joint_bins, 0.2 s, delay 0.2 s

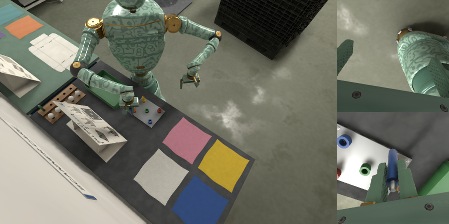R joints 91 22 -97 86 118 -99 99, 501 -94 168, -2 -1 -100, -8 -100 2, 15. L joints 29 74 -46 128 95 -99 79, 322 340 100, 0 0 -100, 0 -100 0, 110. Torso joints 367. Base. Camera 1107 8 1227, -46 11 -88, 16 99 4

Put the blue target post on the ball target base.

124 99 131 91 128 126 114 0 128 128 128 128 128 128 128 255 128 128 128 128
